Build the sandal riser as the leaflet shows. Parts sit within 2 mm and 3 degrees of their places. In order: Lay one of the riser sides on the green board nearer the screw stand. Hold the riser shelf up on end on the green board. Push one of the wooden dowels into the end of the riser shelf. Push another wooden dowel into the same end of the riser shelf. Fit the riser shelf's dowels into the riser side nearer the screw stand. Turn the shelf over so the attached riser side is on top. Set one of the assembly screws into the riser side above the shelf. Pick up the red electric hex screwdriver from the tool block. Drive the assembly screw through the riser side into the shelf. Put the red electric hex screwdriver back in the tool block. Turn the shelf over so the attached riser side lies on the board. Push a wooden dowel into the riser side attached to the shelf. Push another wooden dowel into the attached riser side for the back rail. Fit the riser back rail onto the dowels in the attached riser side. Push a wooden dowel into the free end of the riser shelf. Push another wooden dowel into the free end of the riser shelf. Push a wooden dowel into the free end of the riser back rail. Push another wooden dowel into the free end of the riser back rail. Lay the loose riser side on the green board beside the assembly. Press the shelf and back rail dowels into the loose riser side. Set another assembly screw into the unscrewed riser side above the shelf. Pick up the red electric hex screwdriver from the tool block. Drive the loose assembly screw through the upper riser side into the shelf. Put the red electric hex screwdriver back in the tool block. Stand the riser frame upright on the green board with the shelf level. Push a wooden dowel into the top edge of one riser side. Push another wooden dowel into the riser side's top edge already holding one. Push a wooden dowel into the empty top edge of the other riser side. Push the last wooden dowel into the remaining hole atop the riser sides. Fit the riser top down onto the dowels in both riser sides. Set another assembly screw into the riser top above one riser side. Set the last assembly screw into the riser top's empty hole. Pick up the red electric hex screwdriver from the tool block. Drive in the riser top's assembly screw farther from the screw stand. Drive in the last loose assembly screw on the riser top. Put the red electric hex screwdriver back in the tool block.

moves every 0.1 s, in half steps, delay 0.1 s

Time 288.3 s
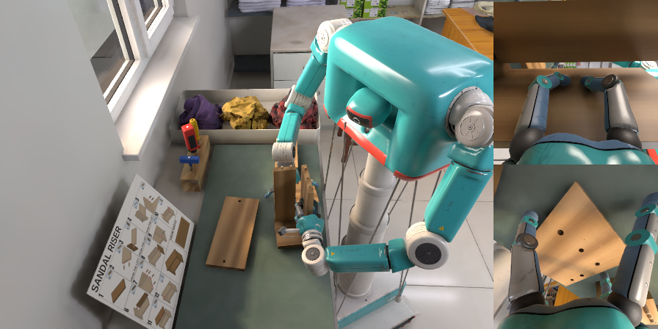C543 R526765494514599502490499600126t500427624i597500608m500573623r404500609e539707562 L534733453500500600430428500019t500519622i519500622m500486622r487500622e600705389

R491446533499500498500 L484440508504498473500t502477486i457495456m507539463r534493470
R481446562 L475438513506500457500t502477486i458495457m507539463r534493470
R471452591500498497500 L468440518508500444500t502477486i458495457m507539463r534493470
R465456612500498497500e493450596 L465444521509498438500t502477486i458495457m507539463r534493470
R464456620500498497500 L467448522509498436500t502477486i458495457m507539463r534493470
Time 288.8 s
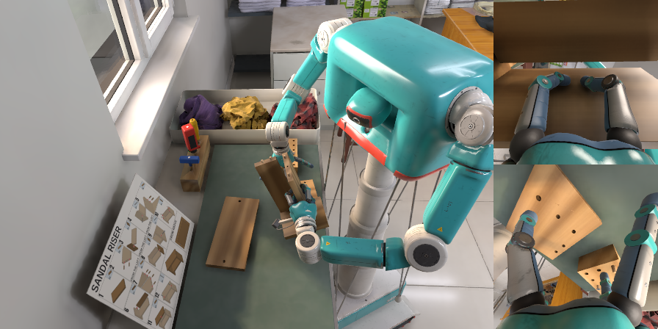C543 R521752509516599502489500599126t500427623i596500608m500573623r404500609e538702574 L527718456499496600409459497019t500519622i519500622m500486622r487500622e598703386

R462456621499498496500 L469452525509500436500t502477486i458495457m507539463r534493470
R461458620 L470460527509500436500t502477486i458495457m507539463r534493470
R459456621500498497500 L470464527509500436500t502477486i458495457m507539463r534493470
R459454621500498497500 L474468529508500434500t502477486i458495457m507539463r534493470
R457452618497498497500 L478472531508502434500t502477486i458495457m507539463r534493470
